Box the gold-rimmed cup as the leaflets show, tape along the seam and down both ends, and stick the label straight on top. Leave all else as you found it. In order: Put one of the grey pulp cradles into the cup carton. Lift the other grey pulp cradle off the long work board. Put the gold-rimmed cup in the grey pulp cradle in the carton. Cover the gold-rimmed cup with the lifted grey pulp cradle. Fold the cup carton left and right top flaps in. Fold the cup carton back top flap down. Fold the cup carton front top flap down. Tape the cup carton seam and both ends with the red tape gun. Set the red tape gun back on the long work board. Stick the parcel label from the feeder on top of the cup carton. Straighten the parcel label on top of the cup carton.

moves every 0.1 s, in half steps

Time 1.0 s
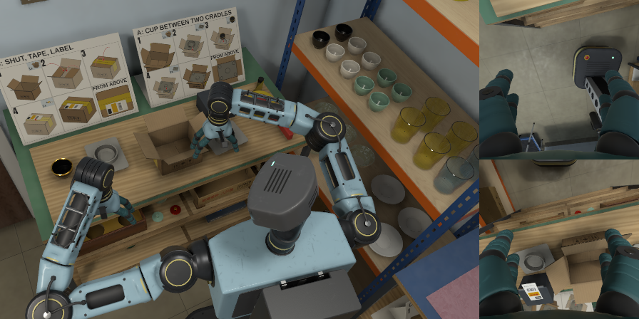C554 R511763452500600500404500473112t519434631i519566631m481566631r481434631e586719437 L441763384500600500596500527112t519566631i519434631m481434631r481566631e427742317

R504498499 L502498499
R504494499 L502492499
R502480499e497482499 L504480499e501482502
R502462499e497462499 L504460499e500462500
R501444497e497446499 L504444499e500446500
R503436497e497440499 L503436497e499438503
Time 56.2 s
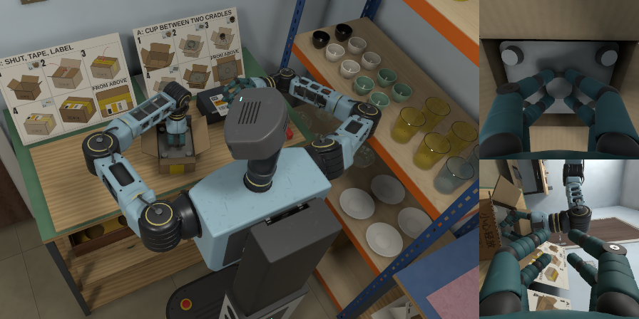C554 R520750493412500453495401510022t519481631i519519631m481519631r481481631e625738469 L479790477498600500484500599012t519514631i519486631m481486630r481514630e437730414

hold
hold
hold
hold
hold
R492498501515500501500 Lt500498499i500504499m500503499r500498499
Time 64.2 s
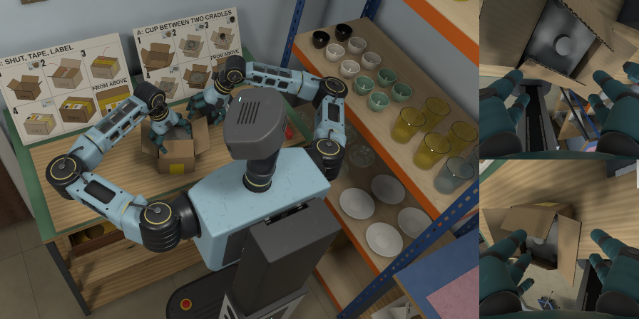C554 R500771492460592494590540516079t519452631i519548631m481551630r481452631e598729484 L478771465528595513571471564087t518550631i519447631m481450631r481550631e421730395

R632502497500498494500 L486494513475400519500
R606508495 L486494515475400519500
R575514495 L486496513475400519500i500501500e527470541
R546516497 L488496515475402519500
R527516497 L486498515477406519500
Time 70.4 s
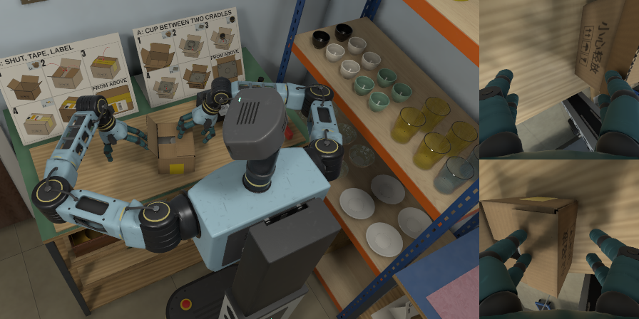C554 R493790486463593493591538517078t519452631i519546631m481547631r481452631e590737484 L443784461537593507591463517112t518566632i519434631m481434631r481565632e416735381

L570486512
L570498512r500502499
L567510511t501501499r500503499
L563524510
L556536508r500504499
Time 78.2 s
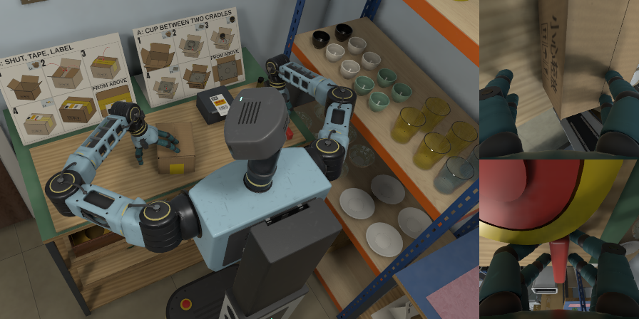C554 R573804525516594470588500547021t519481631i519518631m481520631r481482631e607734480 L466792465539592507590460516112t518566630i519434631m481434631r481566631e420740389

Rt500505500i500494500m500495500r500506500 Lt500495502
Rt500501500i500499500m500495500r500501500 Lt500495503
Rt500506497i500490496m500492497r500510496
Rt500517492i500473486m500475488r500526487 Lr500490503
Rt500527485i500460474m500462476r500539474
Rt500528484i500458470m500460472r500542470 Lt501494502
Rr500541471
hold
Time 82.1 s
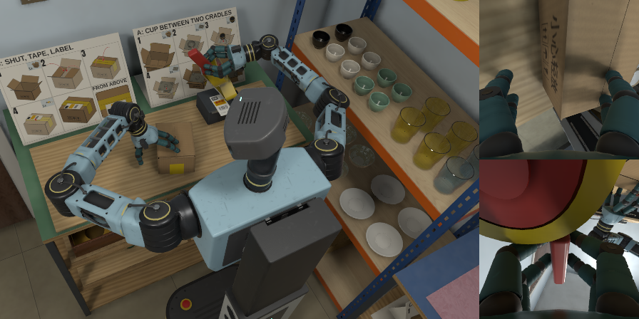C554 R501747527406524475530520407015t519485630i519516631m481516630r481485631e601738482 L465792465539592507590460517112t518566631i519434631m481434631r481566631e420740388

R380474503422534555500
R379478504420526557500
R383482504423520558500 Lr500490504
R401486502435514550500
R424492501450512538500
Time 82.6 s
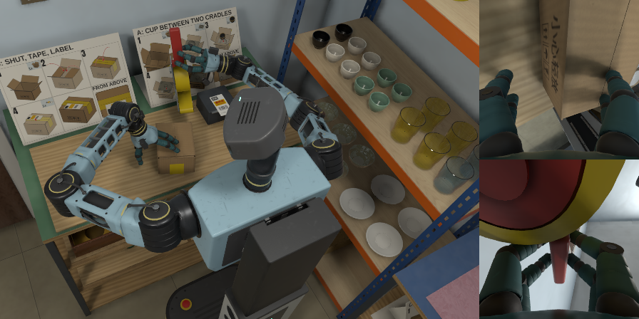C554 R476740528404475491515475404015t519485630i519516631m481516630r481485631e585751479 L465792465539592507590460516112t518567631i519434631m481434631r481567631e420740388

R456496500468508524500 Lt501493502
R478498499
R491500499 Lr500489503
hold
R499498498498500501500 Lr500489503
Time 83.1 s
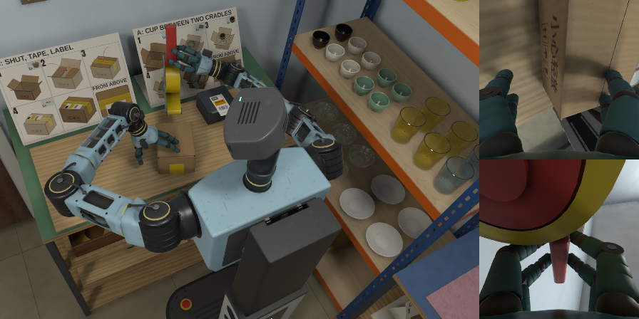C554 R472740529406467497515466407015t519485630i519516631m481516630r481485631e579756477 L465792465539592507590460516112t519566631i519434631m481434631r481566631e420740388

R499498498
R499500498
R499508498
R499522498498500501500 Lt500493501
R499544498497500499500
R497564499496500499500 Lr500489504
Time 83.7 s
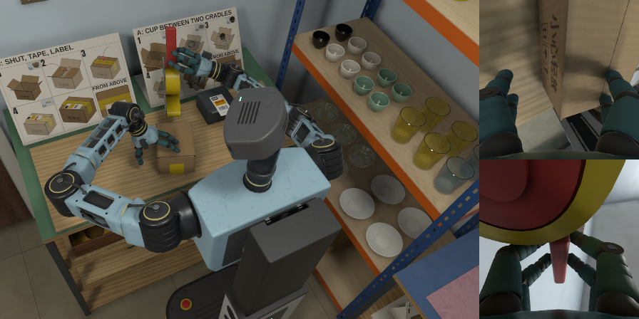C554 R472743529406467497515465407015t519485630i519516631m481516630r481485631e578757476 L465792465539592507590460516112t519566630i519434631m481434631r481566631e420740389

R499574496495500498500 Lt500494502
R497572491493500498500 Lt500494503
R500552481
R503530472
R505504466
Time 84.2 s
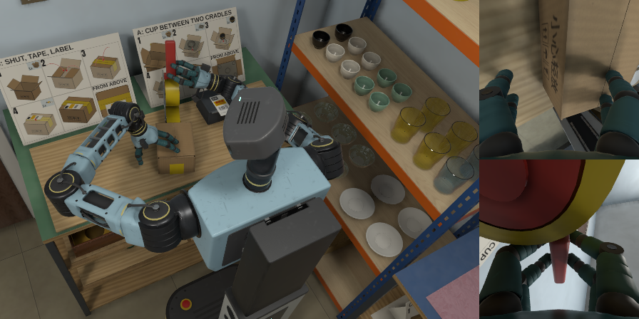C554 R472756527405468498515462409015t519485630i519516631m481516630r481485631e577761473 L465792465539592507590460516112t519566631i519434631m481434631r481567631e420740389

R507488464
R507478464 Lr500488504
R507474464500498500500
R506468468500498500500i500461473
R504460473500498500500 Lt500493503
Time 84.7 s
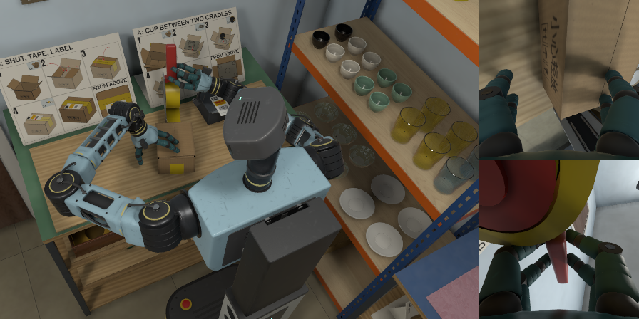C554 R473753521405468498514463408015t518482631i519513630m481516630r481485631e583763472 L465792466539592507590460516112t519566631i519434631m481434631r481566631e420740389

R504452480500498500500
R502446482501498502500t500530485i500463474
R503446484
R502448482501498502500
R501460478503500501500
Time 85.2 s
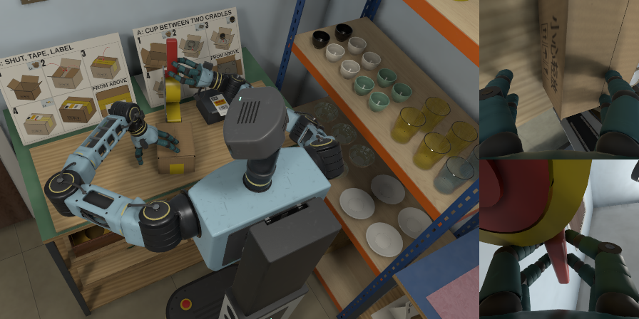C554 R474744518405468496515467407015t518481631i519512630m481516630r481485631e587761473 L465792466539592507590460516112t518566631i519434631m481434631r481566631e420740388

R504474473504500501500
R504486469507500502500
R504492469509498501500 Lr500488503
R505494466509498501500
R505496465511498501500
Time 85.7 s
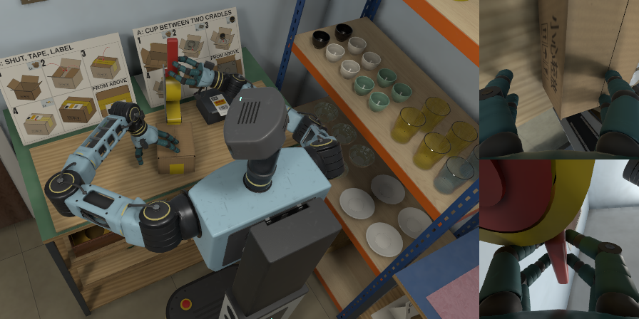C554 R474739513406467494515474405015t518482631i519513630m481516630r481485631e589762473 L465792465539592507590460516112t519566631i519434631m481434631r481566631e420740388

R505498460511498502500i500464475m500461474
R505500458511498502500 Lt500494502
R505502458511498501500 Lr500489504
R505504458509498501500
R505504454509498501500
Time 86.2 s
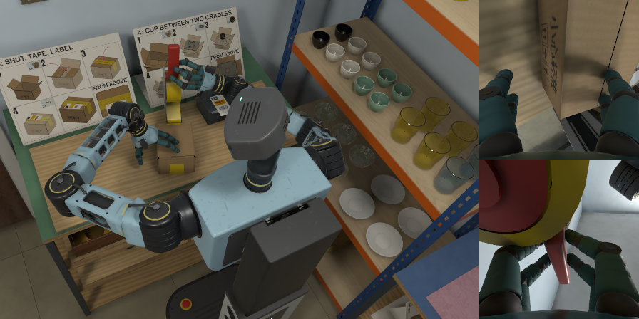C554 R476738507407466491515485402015t517481631i519512630m481516630r481485631e592763471 L466792465539592507590460516112t518566631i519434631m481434631r481566631e420740388

R505506447511498501500
R506506443511498501500
R507506440509498501500t502532484i500466477 Lt500494501r500489503
R507506440509498501500
R506504439507498502500
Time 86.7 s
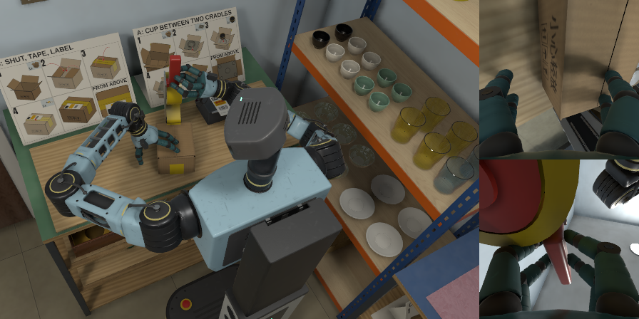C554 R477737497407466485515501401015t517480631i519511630m481517630r481485631e596765469 L466792465539592507590460516112t518565631i519434631m481434631r481566631e420740389

R506504437504498501500 Lt500495502r500490504
R506502437503498501500
R506500437503496501500t502532483i499467477m499459473r499539472
R506500439503496501500
R506504451500498500500
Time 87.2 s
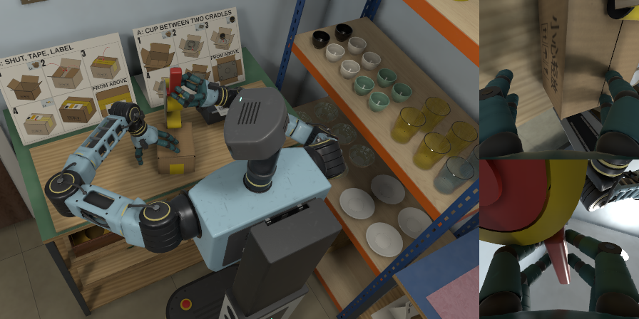C554 R479736485408466481516513402015t518482631i519513630m481517630r481485631e599767467 L465792465539592507590460516112t519566631i519434631m481434631r481566631e420740389

R506506468501500502500i499464476m499460473r499540471
R502506480
R501506489
Lt500495503
Lr500489503
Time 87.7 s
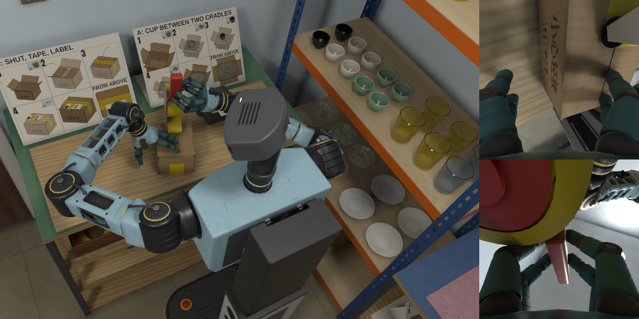C554 R479736480408466480516515402015t519482631i519513630m481517630r481485631e601768465 L465792465539592507590460517112t518566631i519434631m481434631r481566631e420740389

hold
hold
L497504499t500494502
L497496499498502505500
L492488501498504505500
L483480500499504504500
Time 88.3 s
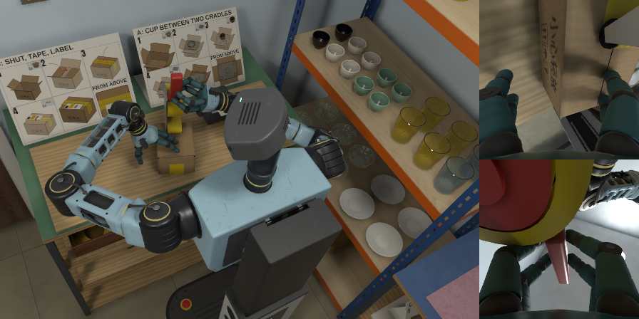C554 R480736480408465480516514402015t519482631i519513630m481517630r481485631e601768465 L465792465539592507591461516112t518565632i519434631m481434631r481563632e420739389

L463482498499504504500
R501506497499500498500 L448486497t501499499r500495501
R503506484502500499500 L437494496t500504498r500504499
R505506471506500500500 L439502496t500505498r500508498
R508506457509500501500 L454512497r500509497
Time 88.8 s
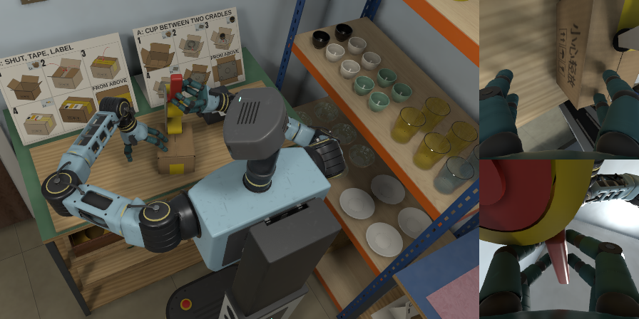C554 R480736480408466480516515402015t519482631i519513630m481517630r481485631e602768465 L457789465537593506591462514112t519563632i519434631m481434631r481558633e419738387

R509506446513500502500 L473520496r500506498
R509506442513500502500 L489522498
R511506441516500503500 L497520497
R511506439516500503500 L499514498
R511506439516500503500
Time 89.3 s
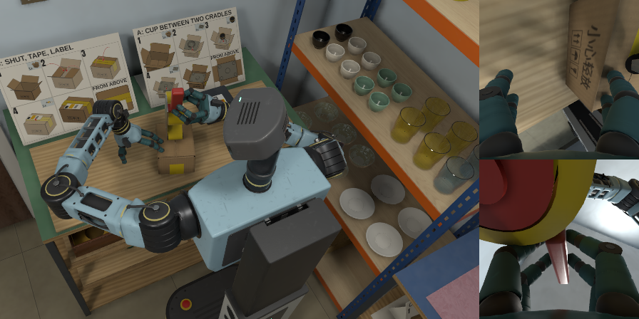C554 R481736469409467477515525404015t519482630i519513630m481517630r481485631e605770462 L452792465538592506591462514112t519568630i519434631m481434631r481568630e419739386

R511506439516498503500 Lr500497501
R511508441516498503500 Lt500496502r500496502
R511510441518498502500 Lt500495502r500495502
R511510441518500502500
R511510441518500504500 Lt500494502r500494502
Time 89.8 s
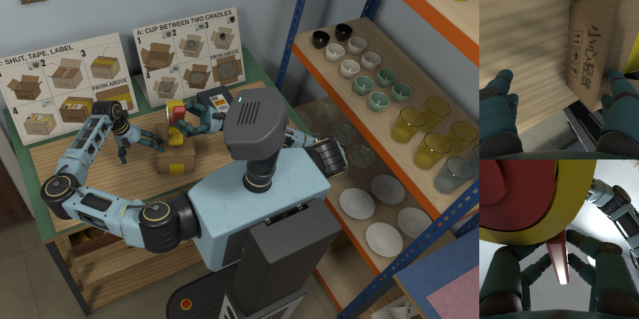C554 R483738456409468472515538409015t519482630i519514630m481517630r481486631e607771460 L452793465539592506591461514112t519569630i519434631m481434631r481569630e419739386

R511510441518500504500 Lr500494502
R511510441518500504500 Lt500494503r500493503
R509512442518498502500 Lt500493503
R509512442518498502500 Lr500493503
R509516442520498504500
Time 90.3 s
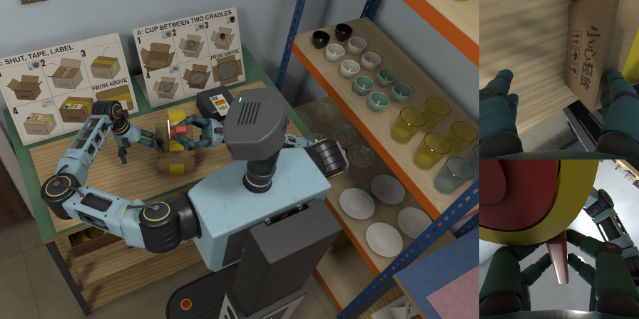C554 R485740444410470468514550414015t519483630i519514630m481517630r481486631e610772457 L452792465539592506591461514112t519568631i519434631m481434631r481568630e419739386

R509518442520500504500 Lt500493502r500492503
R509520442522500503500
R510520444522500503500 Lt500492502
R510522444522498503500 Lt500492503r500492503
R510522444523498505500
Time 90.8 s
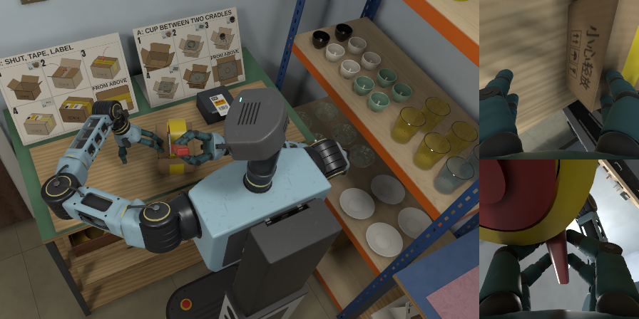C554 R487744434410473465512561422015t519482630i519514630m481517630r481486631e611773455 L452792465539592506591460514112t519567630i519434631m481434631r481567631e419739386

R510522444523498505500 Lr500491503
R510526448525500504500e507500495
R508530451527500504500
R507534453529500505500i499462475m499460473r499540470 Lt499492503r500491503
R508536455531500504500t499526486i499459472m499458471
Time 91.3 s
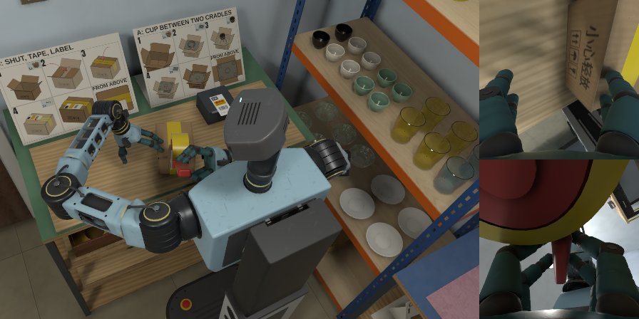C554 R489750423411477460510575435015t520486629i519517632m481518631r481487630e613774453 L452792465539592506591460514112t519566631i519434631m481434631r481567631e419739386

R508538455532500506500
R508538457534500505500 Lt500492503
R507542459534498505500t500524487i499458472r499538472 Lr500491504
R507544466535498505500
R509548470538498506500
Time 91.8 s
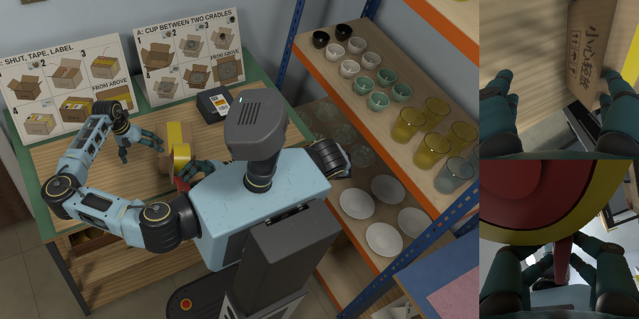C554 R490758415412483455508587452015t519487629i519518632m481518631r481487630e614775450 L452792465539592506591460514112t518566631i519434631m481434631r481567631e419739386

R510548475538500506500
R511542488534500505500
R510530505529500505500
R507518514520500504500
R505508515 Lr500490503
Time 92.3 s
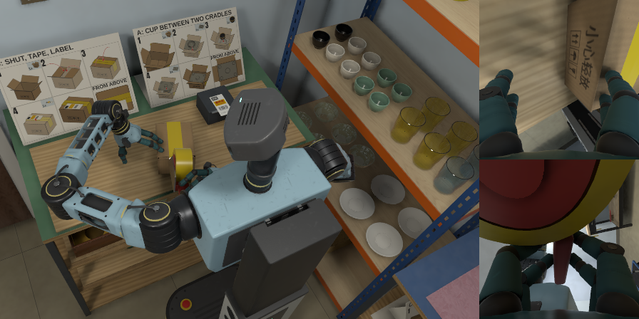C554 R492766412413489453505595470015t519487629i519518632m481518631r481487630e616775448 L452792465539592506591460514112t518566631i519434631m481434631r481567631e419739386

R502502512t499523489i500456471m500456469r500538473 Lt500492503
hold
R500500506
Lr500491502
Rt500521489i500454469m500457469
hold
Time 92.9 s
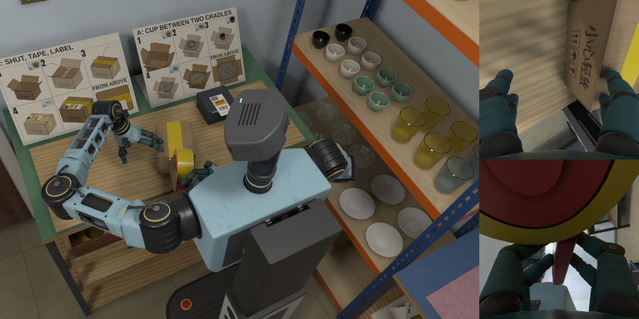C554 R492767414413490452504596471015t519489629i519520632m481519631r481488629e616775448 L452792465539592506591460514112t519566631i519434631m481434631r481566631e419739386

hold
R498500507t499520489m500456468r500537474 Lt500493502r500491503
R499504509
R499512509
R499518509
R498520507
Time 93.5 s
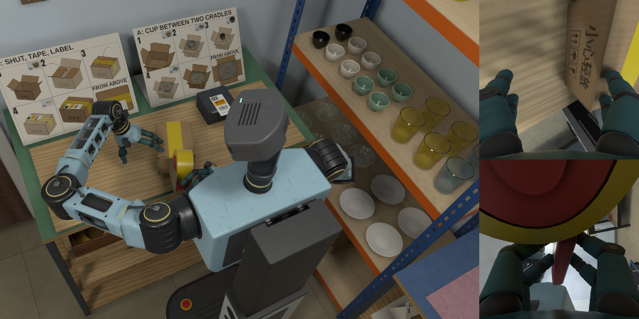C554 R492768414413489452505596471015t519489629i519520632m481519631r481488629e616775447 L452792465539592507591460514112t519566631i519434631m481434631r481566631e419739386

R498518507
hold
Rt499519491i500454468r500537475 Lr500491504
hold
hold
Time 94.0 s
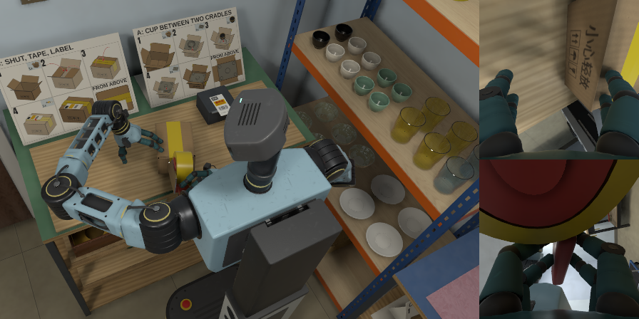C554 R492771414413489452505595471015t519489629i519520632m481518631r481487629e616776445 L452792465539592506591460515112t519566631i519434631m481434631r481566631e419739386

R499494509500502500500i500454467m500456467
R498486513491502499500
R496474520475502496500
R494464525464502493500
R492460532459500493500
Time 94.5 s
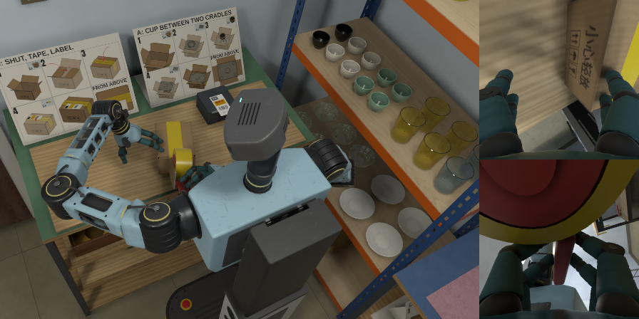C554 R491767418412485454507590456015t519488629i519519632m481519631r481488629e616776445 L452792465539592506591460514112t519566631i519434631m481434631r481566631e419739386

R492460537462500494500m500456468r500536476 Lr500490503
R492462543466500495500
R492464545469502496500
R491466548469502496500
R491466548469500496500t500521489m500455466 Lt499493503
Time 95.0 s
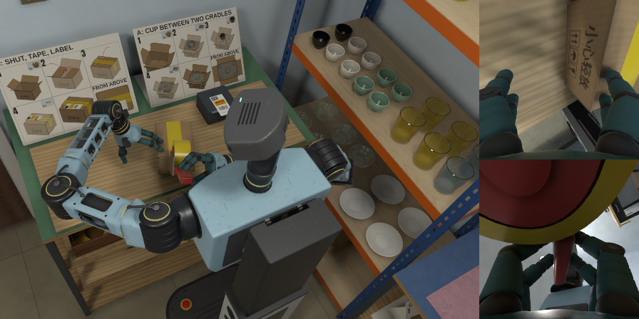C554 R490760427411478459511576435015t519488630i519519632m481518631r481487629e615776447 L452792465539592506591460514112t519566631i519434631m481434631r481566631e419739386

R491466548469500496500
R491466548471500495500
R492468549471502495500
R491470548473502495500
R493474541478502497500
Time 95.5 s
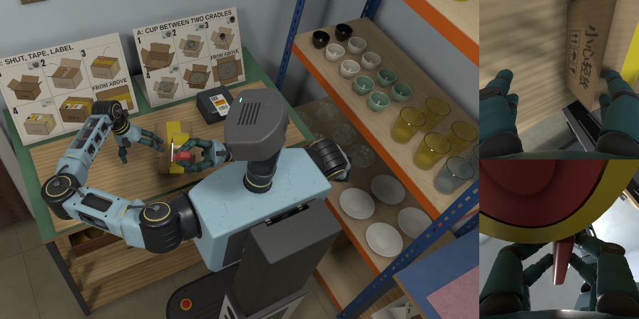C554 R488753436411472465513559420015t519488629i519519632m481518631r481487630e613776449 L452792465539592507591460515112t518566631i519434631m481434631r481566631e419739386

R496480531484502497500 Lt500493502
R498486520
R499492509498500501500t499520490i500454466r500537476
hold
hold
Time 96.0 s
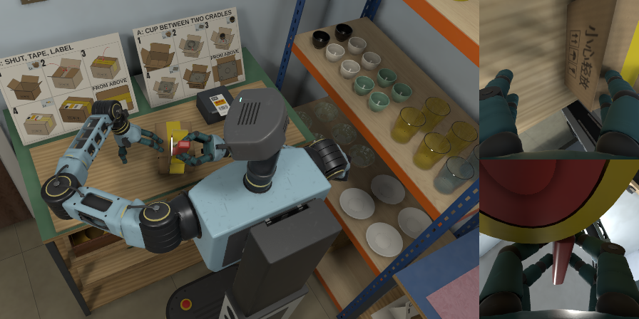C554 R487751439410471467514552416015t519488629i519519632m481518631r481487630e612775450 L452792465539592506591460514112t519566631i519434631m481434631r481566631e419739386

hold
R499490496500502500500
R498480494493502498500
R495462504480500496500 Lt499494502
R494444519465500495500
R492428551453500493500i500455466r500536477
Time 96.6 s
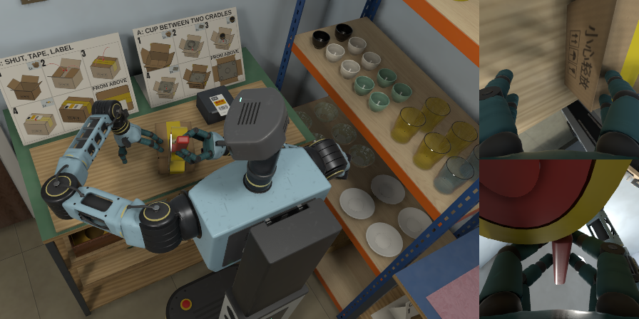C554 R487747440410469470515543411015t519486630i519517631m481517631r481486630e612775452 L452792465539592506591460514112t518566631i519434631m481434631r481566631e419739386

R494418580444500492500 Lt500494502
R499418602439500489500
R511426611442500486500
R537454608478498474500t500524488i500457467m500458467r500538475 L501502497
R569482601520494461500 L499494496
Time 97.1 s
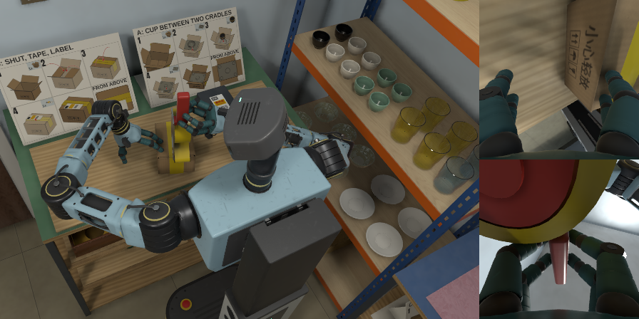C554 R487733459407469481518508402015t519484631i519516630m481516630r481485631e614764463 L452792465539592506591460514112t519566631i519434631m481434631r481566631e419739386

R596506600553488452500i500458469m500459468 L499478496
R614522598568484447500 L497458499500500506500
R622534597574476445500 L505440507501500510500
R627544594576470444500 L518428521503500516500t500503499r500502499
R627552592576464444500 L542416547505498528500t500505498r500507497
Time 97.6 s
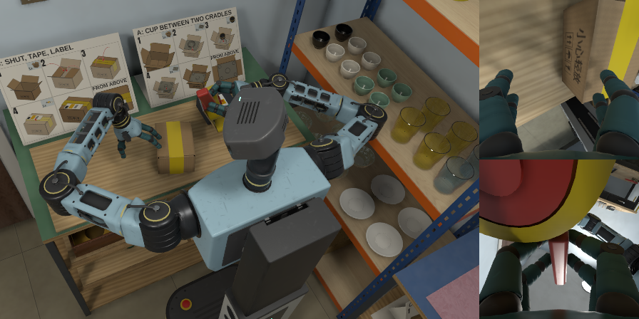C554 R508738477407513465537537415015t519484631i519516630m481516630r481485631e630735467 L452784466535594507592465514111t518561633i519434631m481434631r481558634e418735387

R625560592575458447500 L565408573509498539500t500505498r500508497
R622566591571452448500 L580400591510496547500t500503499
R620570590567448449500 L585400593513496549500
R616574585561442451500 L574416578511496543500
R613578582557440451500 L556434559509498533500
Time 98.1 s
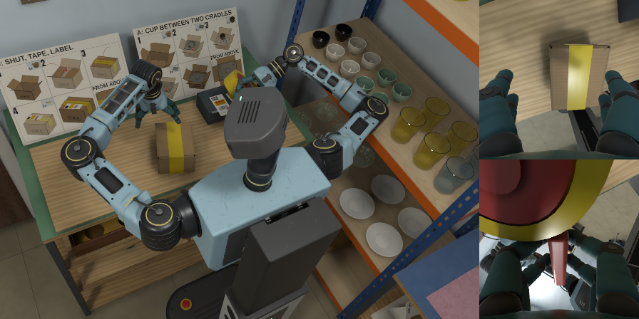C554 R530750494428555457570551449015t519484631i519515630m481515630r481484631e627732470 L464768481510599512598489515112t518566631i519434631m481434631r481565631e430724407

R607582577553436452500e449498537 L533460533507498521500
R605586576549434451500e449498535
R604590574543432453500e448502533 L505492502
R602592575537430453500t499526487m500460470r501540474e448504528
R601596573532430453500
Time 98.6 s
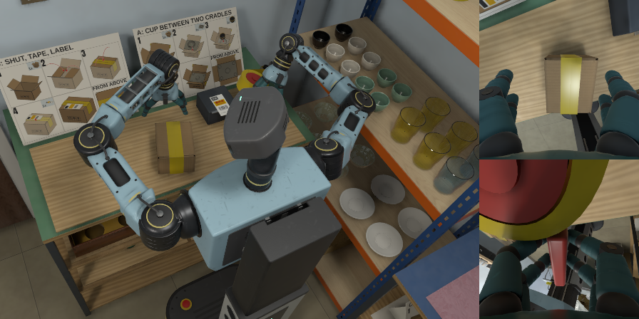C554 R554770511473587458595531504015t519484631i519515630m481515629r481484631e618732476 L469762488498599515599500516112t518566631i519434631m481434631r481566631e435720412

R600598569528430452500
R589598560523436456500
R572598549517446464500
R547596532512462475500
R527592516t500527486i500460470m500461471r501541473
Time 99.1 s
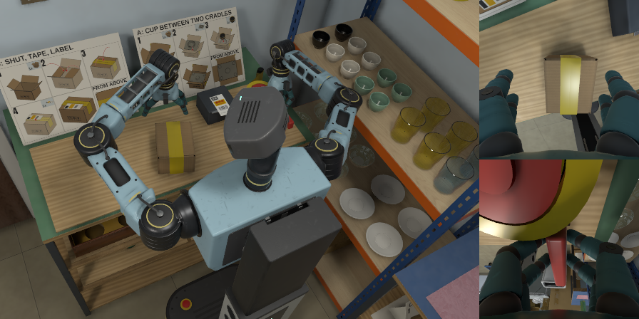C554 R570788523510594466591505541015t518483631i519514630m481515629r481484631e610734479 L470762488498599515599500516112t518566631i519434631m481434631r481566631e435720412

R512582504
R504568499
R501550496
R499530496
R499516498
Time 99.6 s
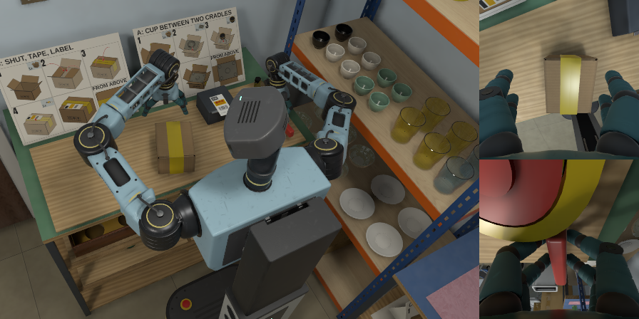C554 R573803525516594469588500547015t519483631i519514630m481515629r481484631e607739479 L470762488498599515599500516112t518566631i519434631m481434631r481566631e435720412

hold
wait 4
R499498496i500461471
hold
L497500497
hold
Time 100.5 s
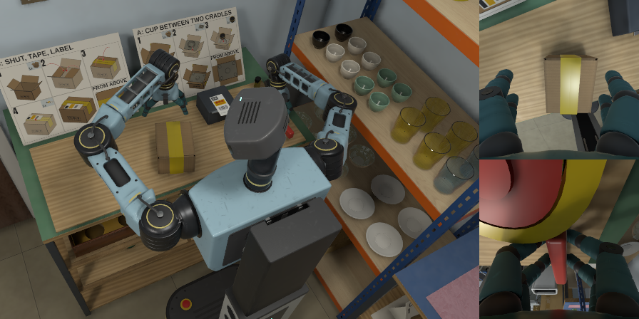C554 R573803525516594470588500547015t519483631i519514630m481515629r481484631e608739479 L470762488498599515599500516112t518566631i519434631m481434631r481566631e435720412

hold
L497498497
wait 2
R499496498502500499500
hold
Rt500528485i500461472m500461472r500541472
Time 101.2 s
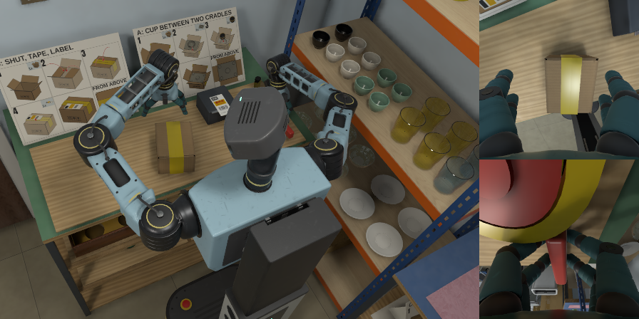C554 R573803525515594471588500547015t519483631i519514630m481515629r481484631e608739479 L469762488498599515599500516112t518566631i519434631m481434631r481566631e435720412

R499498496500500500500
R499500496t500526487i500464476m500464476r500538476
Rt500512496i500482492m500482492r500519492
Rt500499500i500501500m500501500r500499500
R499498498t500497500i500502500m500502500r500497500
Rt500495500i500504500m500504500r500495500
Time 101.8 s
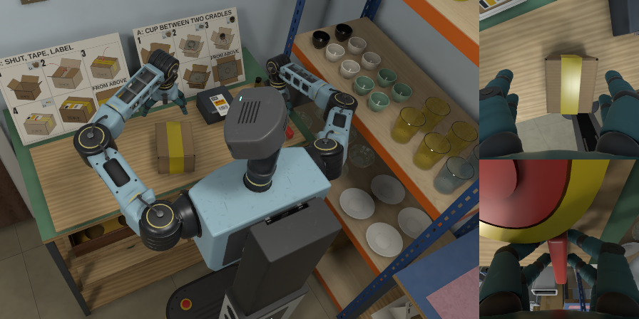C554 R573804525515594471588500547020t519481632i519517631m481518630r481482631e609739479 L469762488498599515599500516112t518566631i519434631m481434631r481566631e435720412

Rt500487499i500513500m500513500r500486499
Rt500487499i500515500m500516500
Rt500492500i500511501m500510501r500491500
Ri500505500
hold
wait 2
